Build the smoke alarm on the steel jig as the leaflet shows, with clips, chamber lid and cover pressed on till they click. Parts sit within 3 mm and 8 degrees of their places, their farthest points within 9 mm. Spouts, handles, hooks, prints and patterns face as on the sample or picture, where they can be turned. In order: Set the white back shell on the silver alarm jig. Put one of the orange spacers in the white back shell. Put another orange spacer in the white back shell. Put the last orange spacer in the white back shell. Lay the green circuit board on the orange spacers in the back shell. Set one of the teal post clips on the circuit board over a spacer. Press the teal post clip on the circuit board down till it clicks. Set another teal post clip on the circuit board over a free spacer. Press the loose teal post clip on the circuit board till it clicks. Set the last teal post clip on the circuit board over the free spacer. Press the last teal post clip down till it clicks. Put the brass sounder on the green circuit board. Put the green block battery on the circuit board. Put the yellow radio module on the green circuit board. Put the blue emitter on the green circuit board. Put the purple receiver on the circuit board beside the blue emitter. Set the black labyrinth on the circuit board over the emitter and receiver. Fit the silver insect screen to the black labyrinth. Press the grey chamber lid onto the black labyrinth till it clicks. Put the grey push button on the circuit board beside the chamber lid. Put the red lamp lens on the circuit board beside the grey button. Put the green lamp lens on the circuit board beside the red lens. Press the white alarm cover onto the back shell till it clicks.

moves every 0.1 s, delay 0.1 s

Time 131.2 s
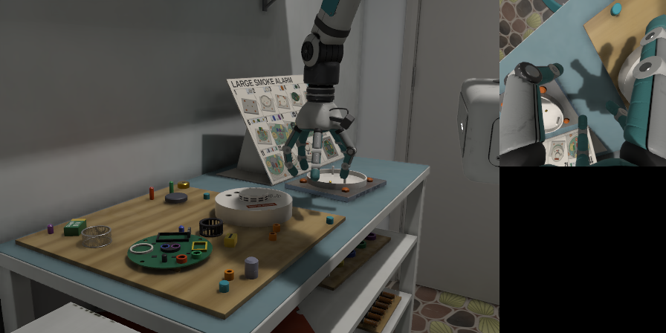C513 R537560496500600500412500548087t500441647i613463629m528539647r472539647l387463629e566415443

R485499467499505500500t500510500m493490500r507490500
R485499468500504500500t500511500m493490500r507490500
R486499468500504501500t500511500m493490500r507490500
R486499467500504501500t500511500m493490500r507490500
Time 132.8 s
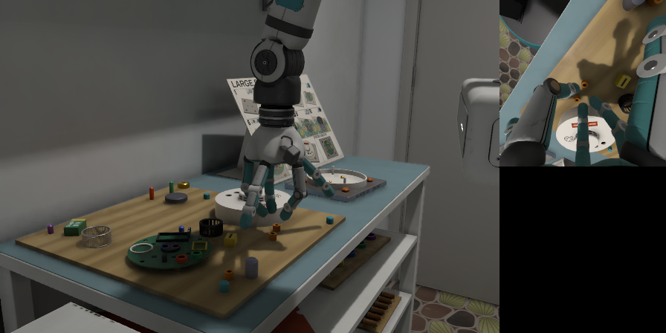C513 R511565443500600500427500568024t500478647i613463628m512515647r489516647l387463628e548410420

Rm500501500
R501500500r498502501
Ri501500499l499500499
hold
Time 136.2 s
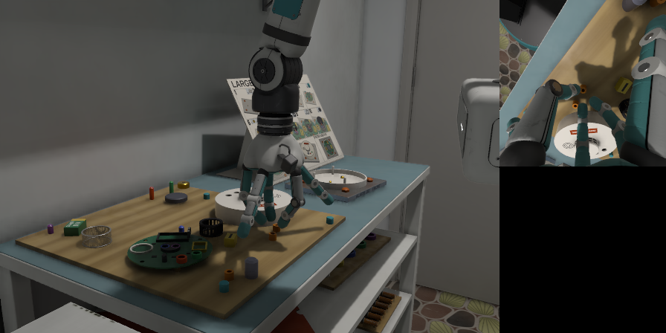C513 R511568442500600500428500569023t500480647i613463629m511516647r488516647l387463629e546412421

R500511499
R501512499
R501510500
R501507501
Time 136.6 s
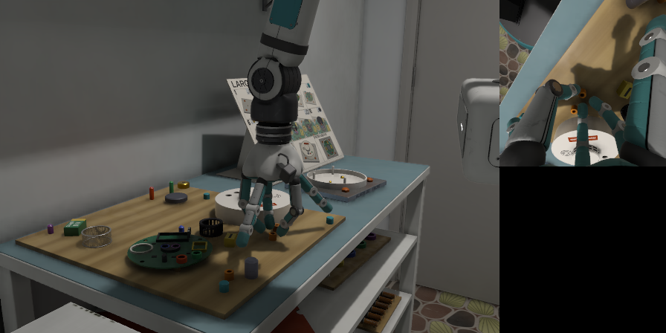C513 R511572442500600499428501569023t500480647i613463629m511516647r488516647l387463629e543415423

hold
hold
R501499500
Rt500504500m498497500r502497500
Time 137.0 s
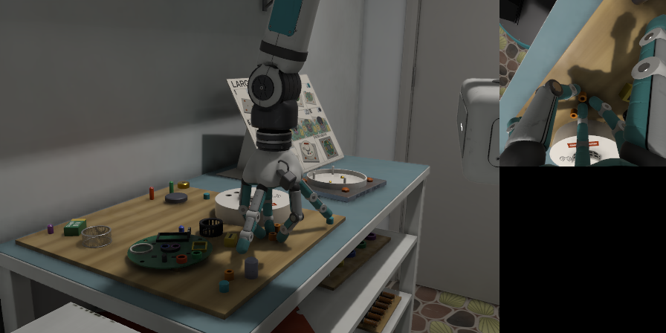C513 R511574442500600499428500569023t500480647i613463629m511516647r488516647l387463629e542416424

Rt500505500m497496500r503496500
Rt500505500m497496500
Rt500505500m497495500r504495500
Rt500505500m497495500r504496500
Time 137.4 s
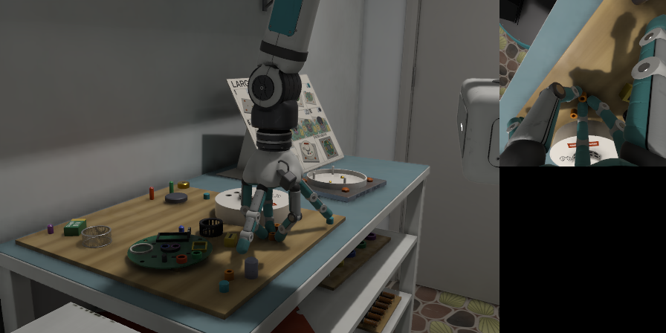C513 R511574442500600500428500569014t500485647i613463629m509512647r491512647l387463629e542416424

Rt500505500m497495500r504495500
Rt500502499m499498499r501498499
Rt500505496i499501501m497496496r503496496l501501501
Rt500508494i495502504m495494494r505494494l505502504
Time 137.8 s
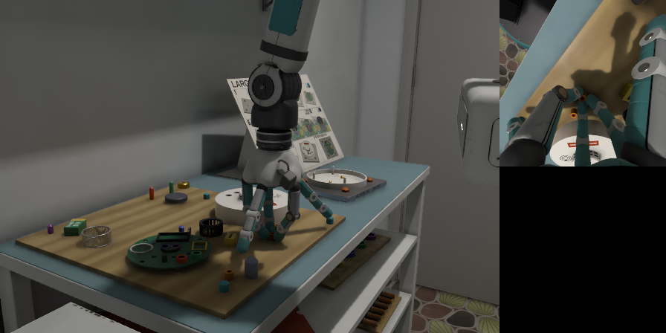C513 R511574442500600500428500569010t500487648i613463629m508510648r492510648l387463629e542416423

Ri492503507m495494495r505494495l508503507
R501496500i492502506m495495497l508502507
R501491500i495501504l505501504
R503482504500502500500i497501502l503501502
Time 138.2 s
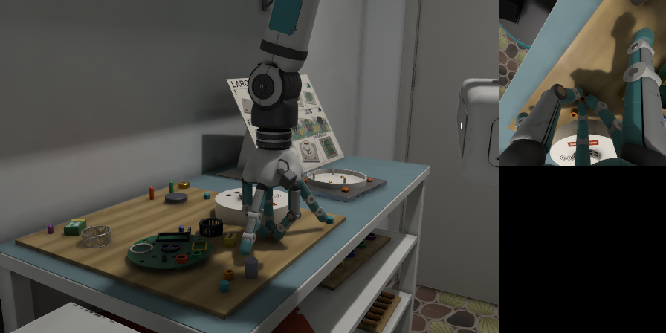C513 R511573442500600500428500569009t500488646i602467639m508510647r493510646l397467638e542416423

R505473512500505500500
R509471525500508500500
R514478539500512500500i498501501m495495496l503501502
R517486548500514500500i496501502l504501502
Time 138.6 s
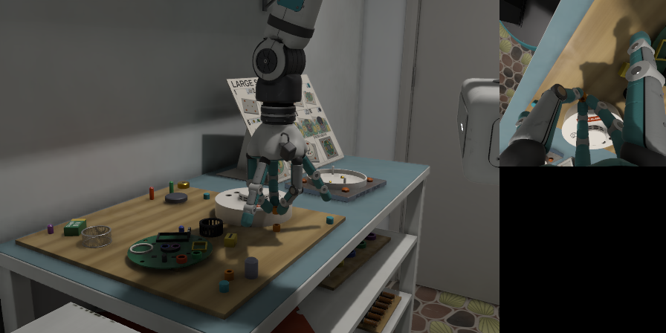C513 R513563450500600500434500575009t500488646i600468640m508510647r493510646l400467640e550410422

R518493552500514500500
R519497552500514500500i496501502r504495497l503501502
R519499552501515500500i495502502l504501502
R518500551501515500500
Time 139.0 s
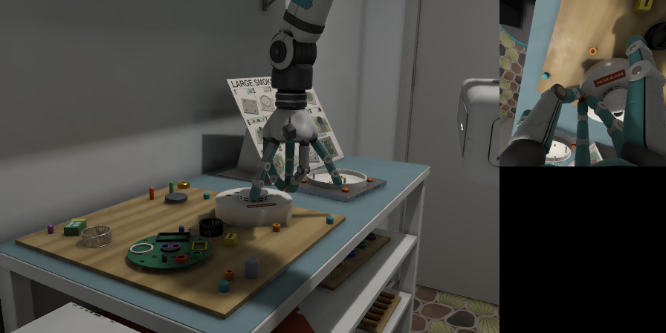C513 R521560472499600499452501588009t500488646i595469642m507510647r493510647l404469642e556411431

R518500551500514499500i495502502
R518499551500514499500t500507497l503501501
R518499551501515500500
R518499551501515500500i499500501l503501501
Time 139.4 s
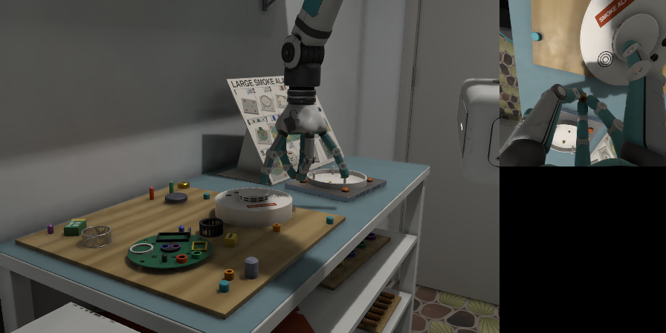C513 R528560495500600499472501596009t500488646i590471644m507510647r492510647l408470644e561416442

R519500551501514500500
R518501551501514500500
R517502549501514500500
R516503544501513500500
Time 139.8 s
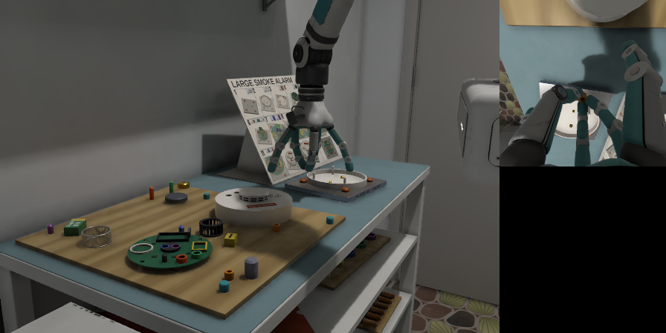C513 R536561517499600499494501600009t500488647i590471645m507510647r492510647l411471645e565423452

R514505537500511500500
R510507526500507500500
R505508514501504500500
R502505505
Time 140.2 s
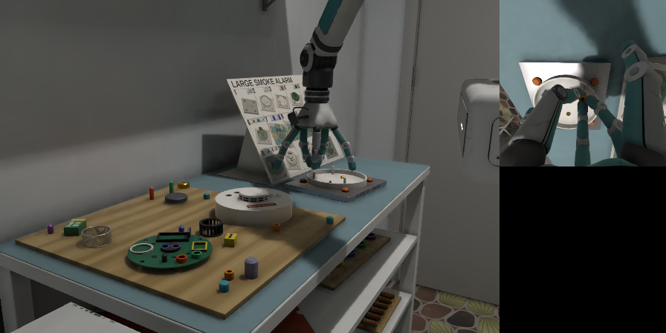C513 R541564532499600499507501600009t500488647i589471645m507510647r492510647l411471645e568432461

hold
R500499499
R500499499
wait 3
R500498498
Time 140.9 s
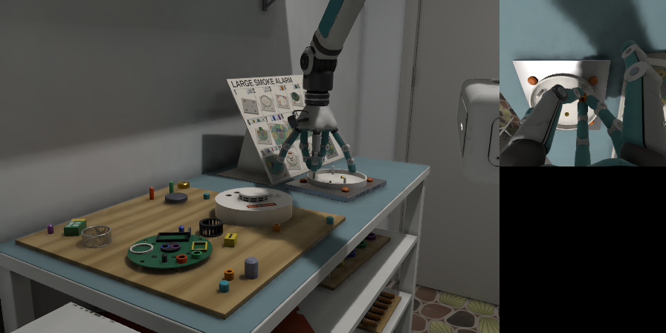C513 R541565532499600500508500600009t500488647i589471645m507510647r492510647l411471645e567434462

hold
hold
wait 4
R501500498500500499500
R501501498
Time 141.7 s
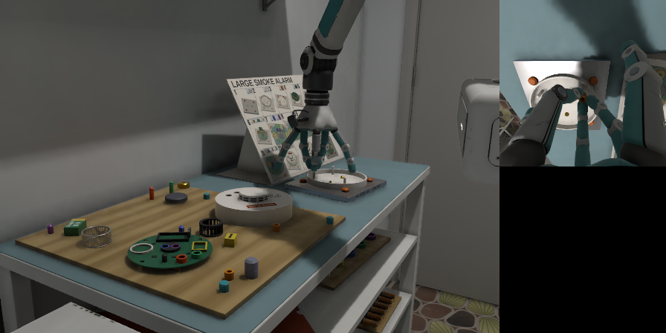C513 R541565532500600500508500600009t500488647i589471645m507510647r492510647l411471645e567434462

R500502498
R500503499
R501506499
R501508499
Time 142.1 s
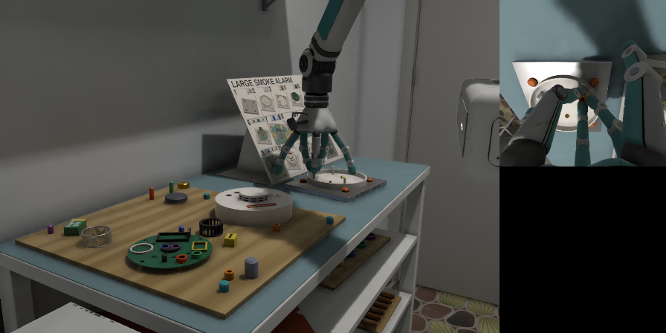C513 R541567532500600500508500600009t500488647i589471645m507510647r492510647l411471645e567434462

R501509498
R500508498
R500506499
R500503499
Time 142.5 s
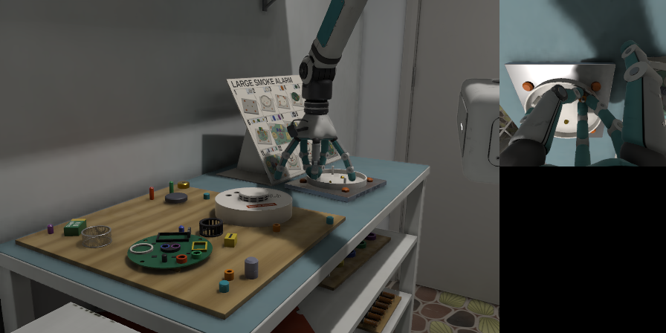C513 R541571532500600500508500600009t500488647i589471645m507510647r492510647l411471645e567437463

R501501499
hold
hold
Rt500506497m498496498r504496498
R500499499t500502499m499499499r501499499
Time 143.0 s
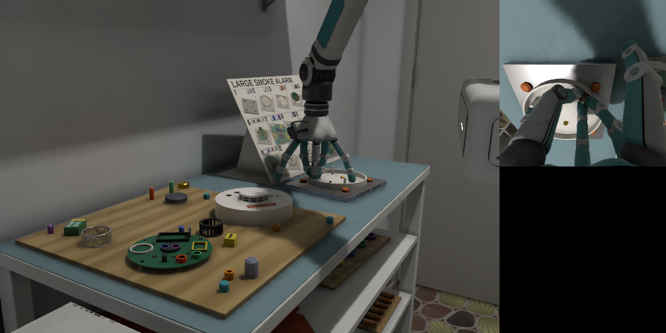C513 R541571532500600500508500600009t500488647i589471645m506510646r492510647l411471645e566438464

Rt500499500m500501500r500501500
Rm501501500
Rt500499500r500501500
R501498498t500499500m502501500r500501500
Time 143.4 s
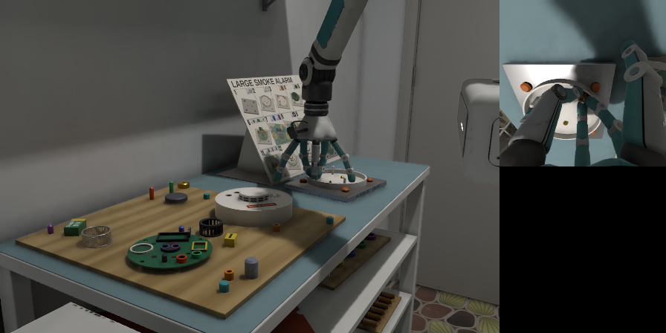C513 R541571532500600500508500600011t500487647i589471645m506511646r491511647l411471645e566438464

R501493498t500496500m503503500r498503500
R500487497t500498500i502500499m502501500r499501499l498500499
R495480487500499500500t500495500i503499499m503504500r498503500l497499499
R491478474500497500500t500496500i512496493r498503500l488496494
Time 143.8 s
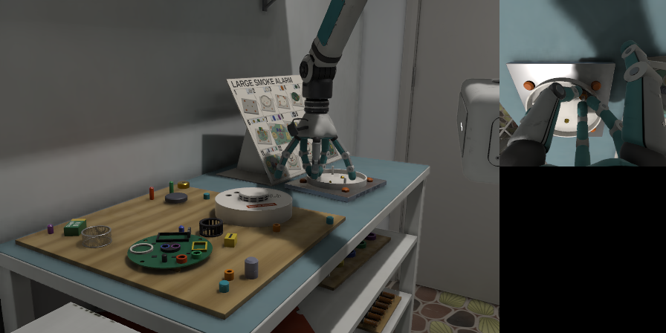C513 R541569531500600500508500600016t500484647i589471645m508513646r490513647l410471645e567436463

R486483461500495500500t500497500i513496492l487496492
R483490452500494500500i516495489l485495489
R481495447500494500500i512496491l489497492
R481498446500493500500i510497492l490497492
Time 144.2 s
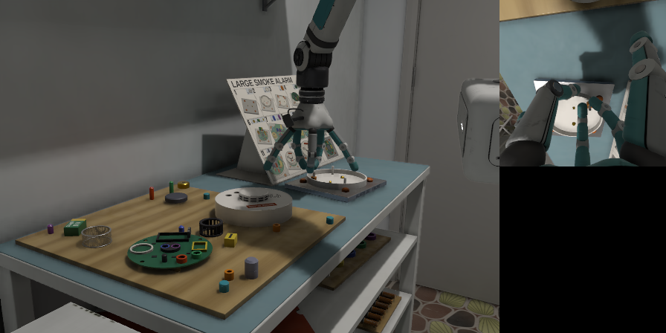C513 R535562516500600500502500600023t500481647i602467638m511516646r488515647l398467638e564425454

R481499447499493500500i506498495l494498495
R481499447499493500500m501500501
R481499448500493500500l497499497
R481499447500493501500m501500500
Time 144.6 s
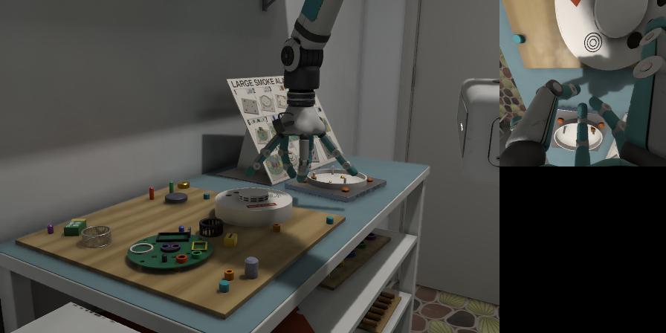C513 R527562494501600500492500600023t500480647i613464630m511516646r488516647l390464632e560417443

R481499447499493501500
R481499448499493500500
R481499448499493500500l497499497
R481499448500493501500
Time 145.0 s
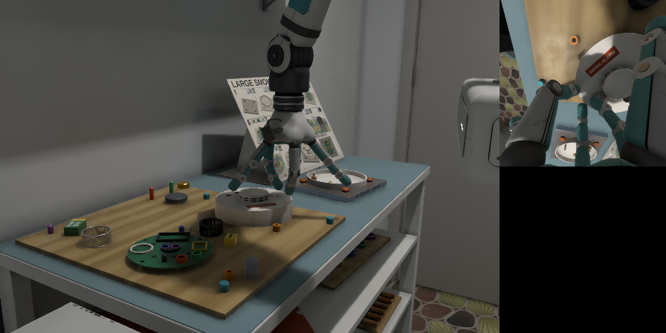C513 R518562471501600500481500598023t500480647i613464629m512516646r488516647l389464631e555412432

R482499448500493501500
R481499448499494500500
R481499448499494500500
R481499448499493501500
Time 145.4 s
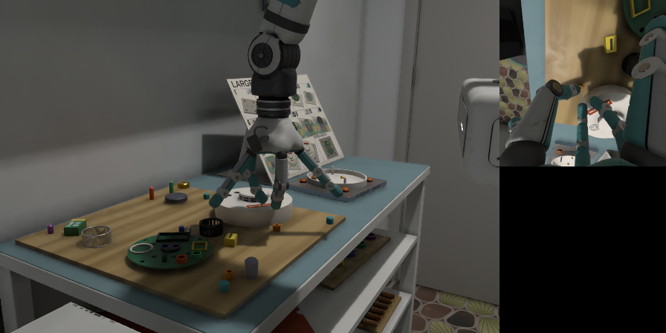C513 R510562448500600501471500596023t500480647i613464629m512516646r488516647l388464630e550409421

R481499448499493501500
R482500448499493500500
R482502449499493500500
R482504452499493501500
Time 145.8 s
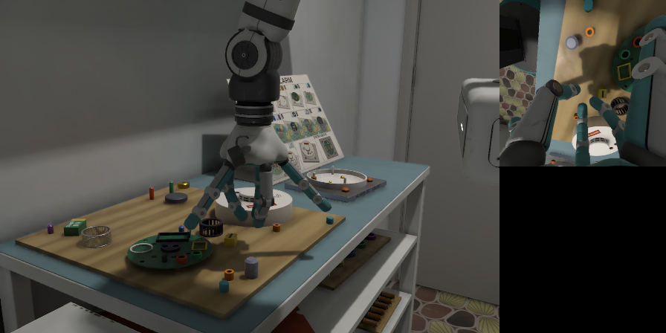C513 R501562425500600500462500592023t500480647i613464629m512516646r488516647l388464630e545409409

R485507459499494501500
R489510468499496500500
R493511481499497500500
R497509492
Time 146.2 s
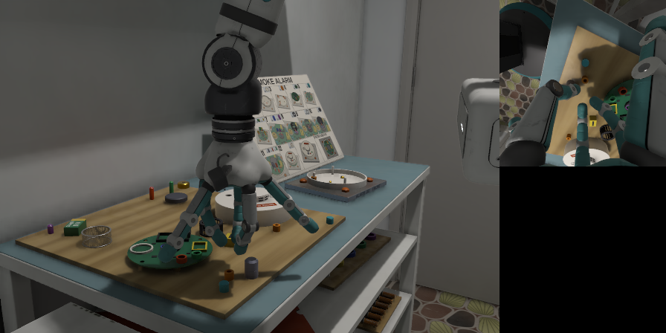C513 R495565407500600500454500589023t500480647i613464629m512516646r488516647l388464630e539411400

R500505498
hold
hold
hold
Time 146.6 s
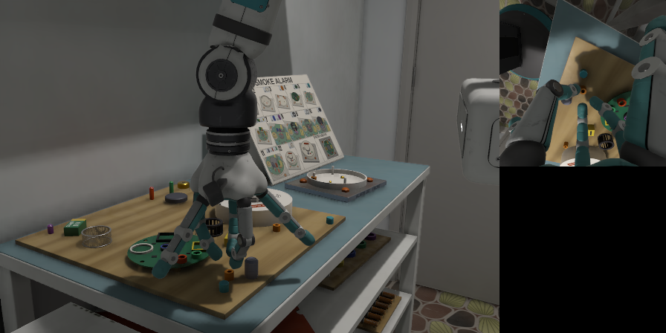C513 R494568405500600500453500588023t500480647i613464629m512516646r488516647l388464630e537413399

hold
hold
R502499502
hold
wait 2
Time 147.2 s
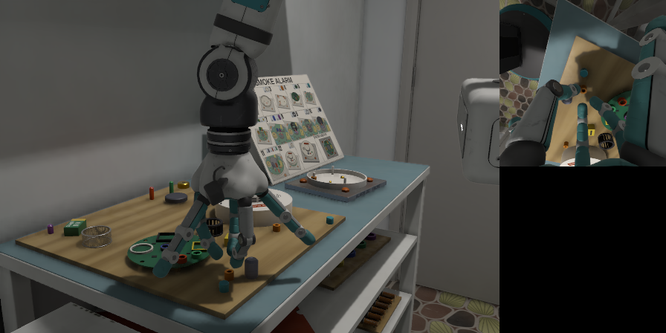C513 R494568405500600500453500588023t500480647i613464629m512516646r488516647l388464630e537413399

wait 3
R500503501
R500507501
R500510501
R501511501
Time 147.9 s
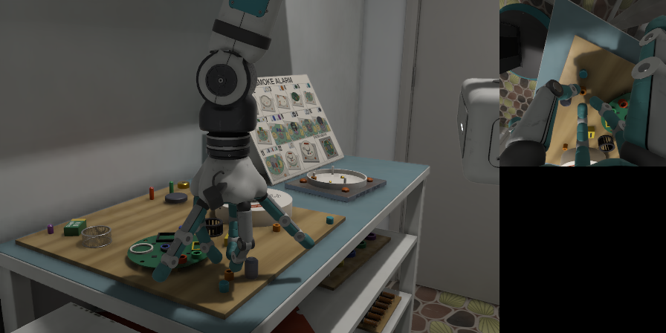C513 R494570405500600500453500588023t500480647i613464629m512516646r488516647l388464630e536414400

R501510500
R501507500
R501503500
hold
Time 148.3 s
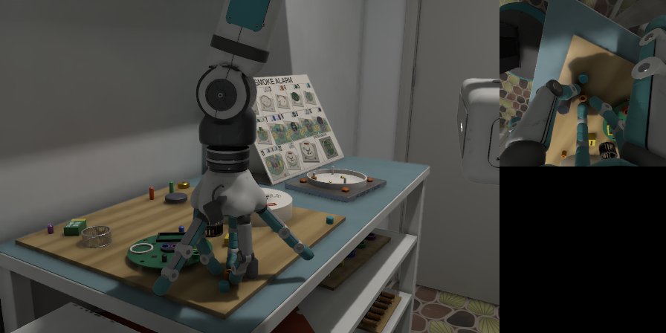C513 R494574405500600500453500588023t500480647i613464629m512516646r488516647l388464630e532417400

hold
Rt500504500m498498500r503497500l499500499
Rt500506500m497496500r504496500
Rr504495500
Rt500506499m497496500r504495499l498499498
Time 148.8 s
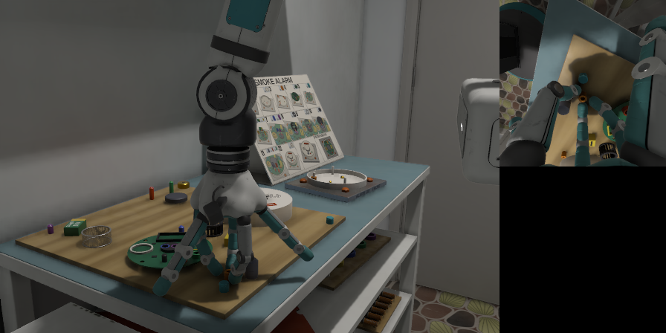C513 R494574405500600500453500588019t500483647i613464629m511515647r490514647l389464631e532417400

Rt500506500m497496500r504495500
Rm497496500r504495500
Rt500502499m499498499r501498499
R501500501t500505496i499500501m497496497r503495496l501500501
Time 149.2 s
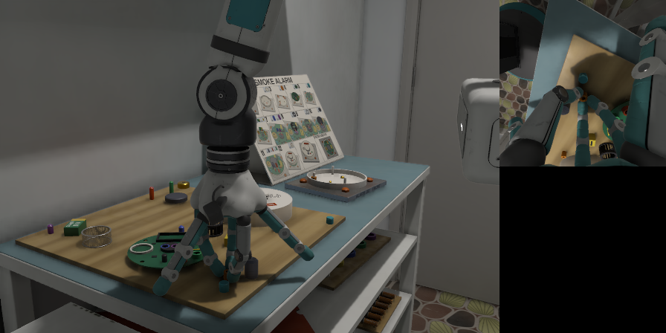C513 R494574405500600500453500588010t500488648i613464629m508512648r493510648l388464630e532417400

Rt500508494i495501504m496494495r505493494l505502504
Ri493502506m496495496r505494495l508503507
R501496500i493502506
R501491500i494502505l506502505
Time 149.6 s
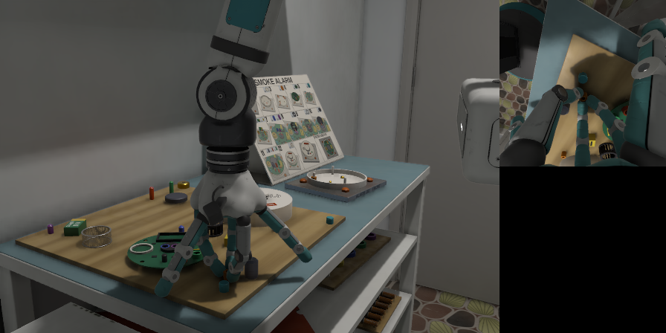C513 R493574405500600500453500588009t500488647i609465633m508511646r493510647l392465633e532417400

R504483505500499500500i494502505l506502505
R509474514500496500500i494502505r504494496l506502504
R516474526500493500500
R522481538500491500500
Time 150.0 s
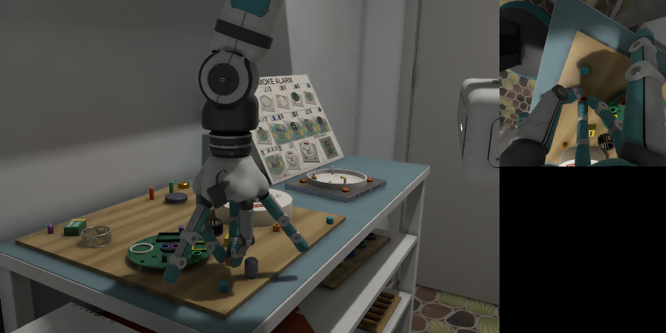C513 R495568408500600500450500587009t500488646i602467638m508511646r493510647l399467639e538412401

R526489545500489500500l504501502
R527494547500488500500l505501503
R528498547501488500500
R528499548501488500500t500507496l504501502
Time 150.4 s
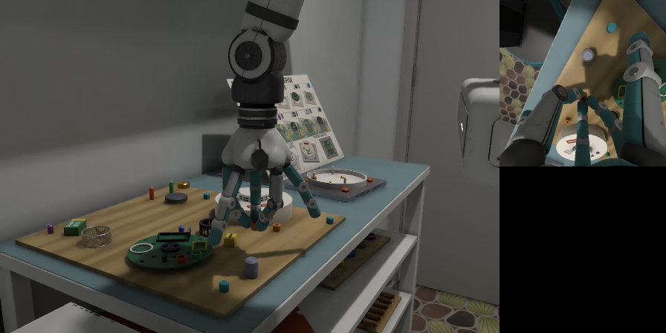C513 R505562426500600499437501578009t500488646i600468640m508511646r493510647l404469642e547408410

R529499548501488500500
R528500548501489500500
R528500548501489499500l502501501
R528500548500488499500
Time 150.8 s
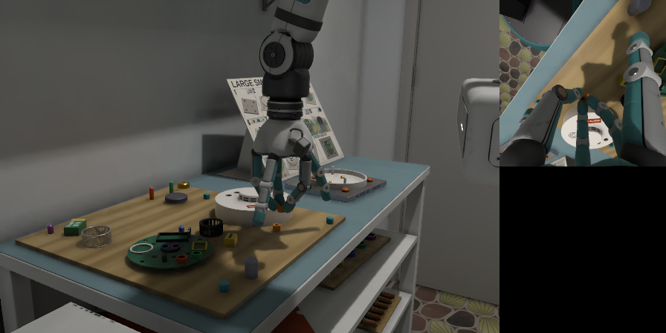C513 R516562446499600500425500566009t500488646i600468640m508511646r493510647l408470644e553407421

R527500548500488500500
R528500547501488500500l502501501
R528499548501488500500
R528499548501488500500
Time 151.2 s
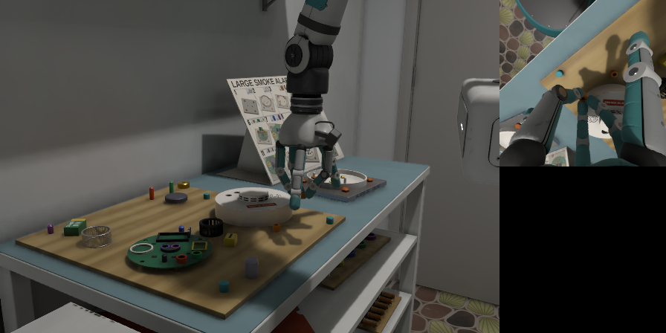C513 R528562467499600499414500551009t500488646i600468640m508511646r493510647l409471645e559409431

R527500547501488499500
R527500547501488499500
R528500547501488500500
R528500547501489500500
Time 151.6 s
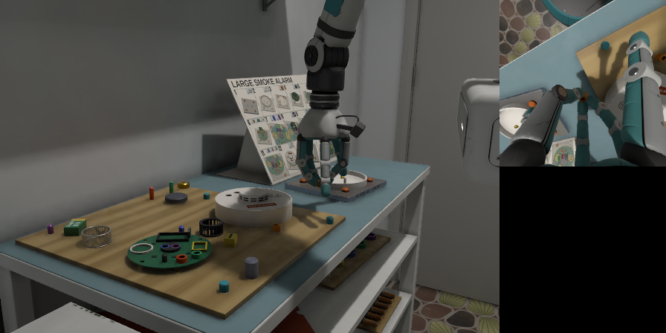C513 R539562488500600499406500535009t500488646i600468640m508511646r493510647l410471645e566413441

R527500546501489500500
R527500545500488499500
R524502541500489499500m495496497r505495496l501500500
R520503535501491500500
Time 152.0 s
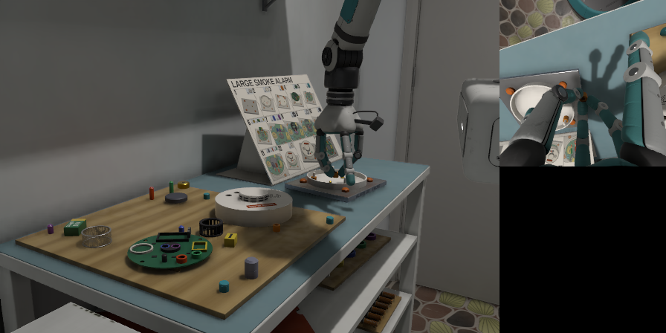C513 R551562508500600499402500518009t500488646i600468640m508511646r493510647l410471645e572419451

R515504525501494500500
R509505514
R504504506501499500500
hold
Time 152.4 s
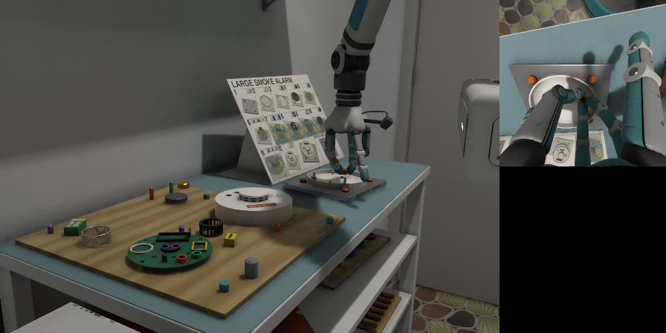C513 R557565520500600499400500509009t500489646i600468640m508511646r493510647l411471645e575424457

hold
hold
hold
hold
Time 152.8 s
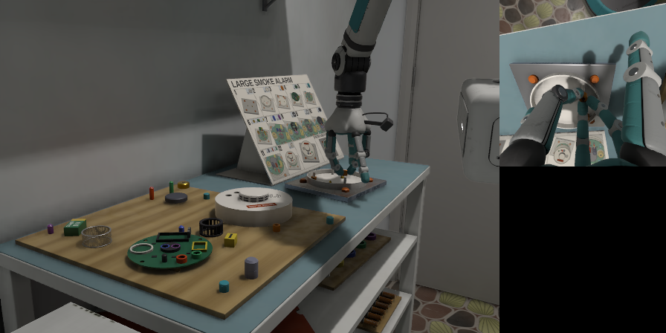C513 R558565521500600500400500508009t500489646i600468640m508511646r493510647l411471645e576425457

R500499497
hold
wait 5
R502500499
R502501499
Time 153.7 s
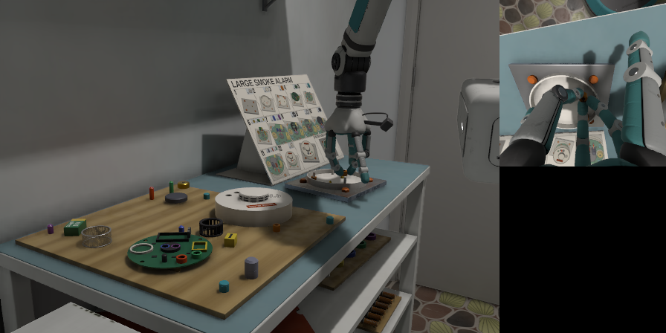C513 R558565520500600500400500508009t500489646i600468640m508511646r493510647l411471645e575424457

R502502499
R501503499
R501506499
R500508499
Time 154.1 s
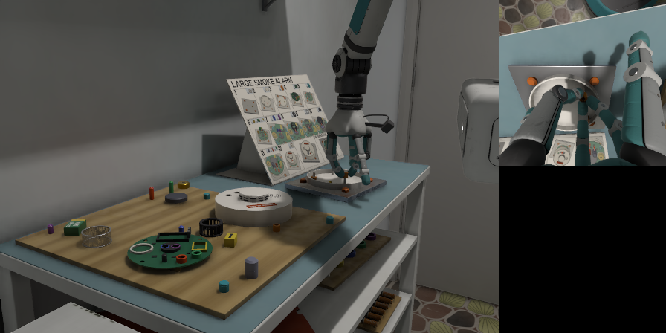C513 R558566520500600500400500508009t500489646i600468640m508511646r493510647l411471645e576425458

R500509499
R501508499
R501506499
R500503499
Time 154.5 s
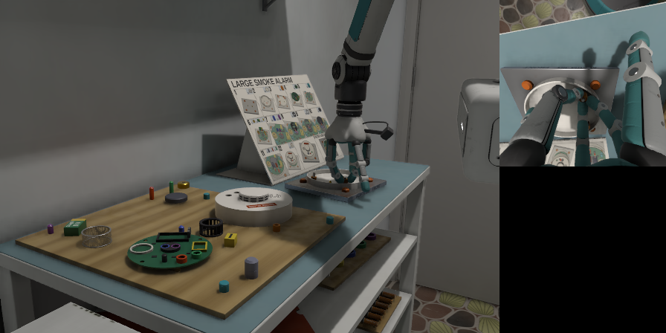C513 R558570520500600500400500508009t500489646i600468640m508511646r493510647l411471645e575428460

R500501499
Rm497495497r505494496
hold
hold
Rt500503498m499497499r503497498
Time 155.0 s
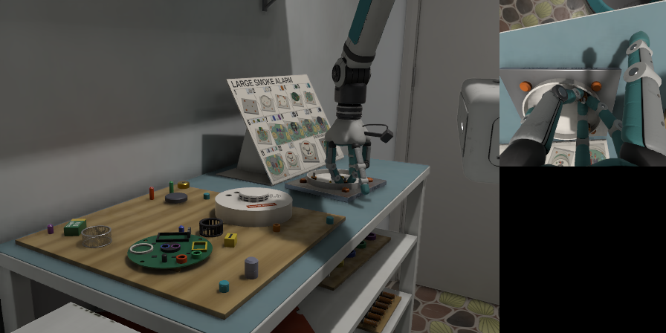C513 R558572520500600500400500508009t500489646i600468640m507511646r492510647l411471645e575428460

Rt500501500m500500501r501500500
Rt500499500m500501500r500501500
Rm501501500r500501500
Rt500499499m501501499r500501499
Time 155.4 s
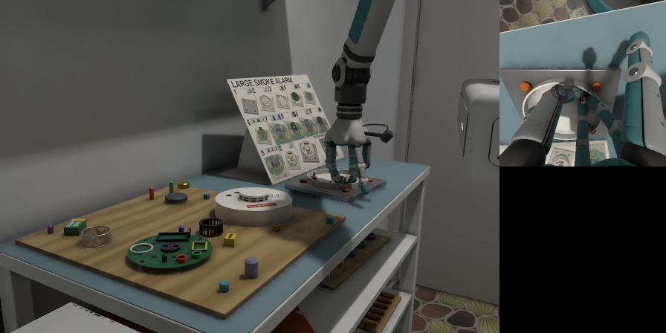C513 R558572520500600500400500508011t500487647i600468640m507512647r492511647l411471645e575428460

Rm502502500r499501500
Rt500496499m504505500r497504499
Rt500496500m505505501
Rm505505501r498503500
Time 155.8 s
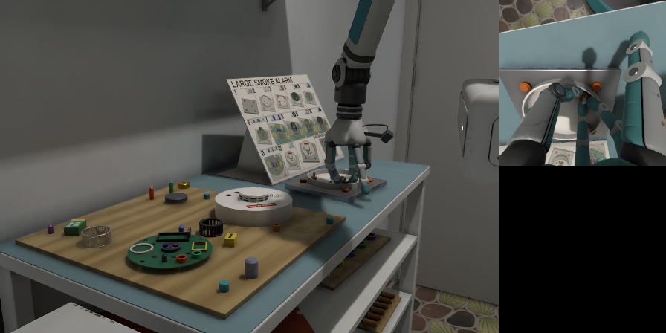C513 R558572520500600500400500508015t500485646i600468640m508514645r490513646l411471645e575428460

Rm505505502
R501496498m505504502
R501491498m506504502
R497484492500502499500t500494501i506498495m508506502r498503500l489496494
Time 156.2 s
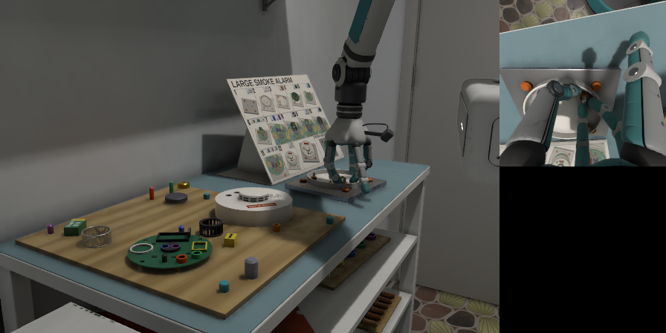C513 R558571520500600500400500508021t500483646i600468640m510517646r489515647l411471645e575428460

R490478481500507500500t500491500i507498495m509508501r496506500l484495491
R482480469500512500500t500489500i508498494m506507500r494509500l482494489
R477486461500516500500t500491500i509497493r494508500l486496490
R474493456500518500500m501502500l491497492
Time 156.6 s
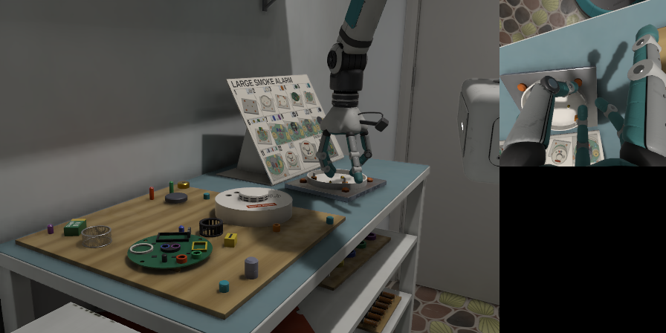C513 R553563511500600500402500521040t500473646i607465635m518524647r485521647l395466636e573421453

R473496454500519500500r498503500
R473498453500519500500i504499496m499500500l496499496
R474499453500519501500l498499498
R474499454499519501500l495499496
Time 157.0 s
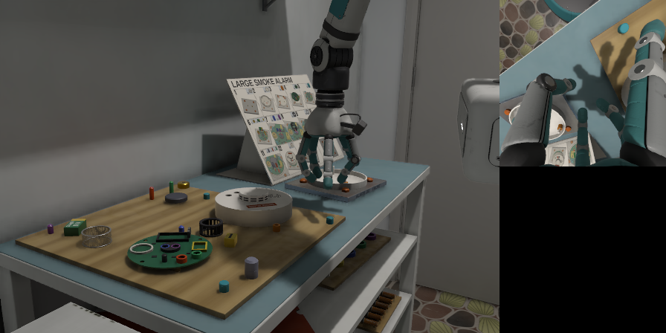C513 R541562491501600501412500547046t500469647i610464632m519526647r482525647l392465633e567414444

R474499454499519500500i504499496l498499498
R473499454499519500500i502499498l496499496
R473499454500519501500l496499496
R474501454500519501500i503499497l496499496
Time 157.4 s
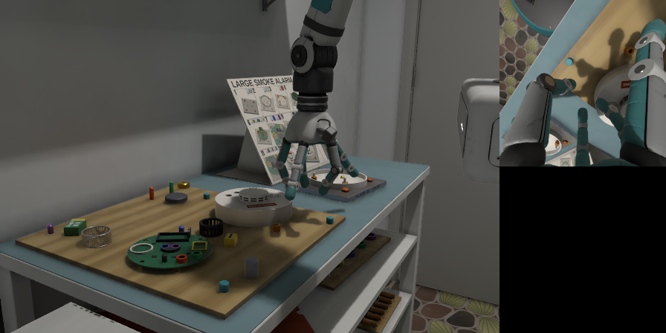C513 R529562471501600500429500570046t500469647i610464632m518526647r482525647l391465633e561410434

R475503455499519501500
R476505460499518501500
R481508466499515500500
R487510476500511500500
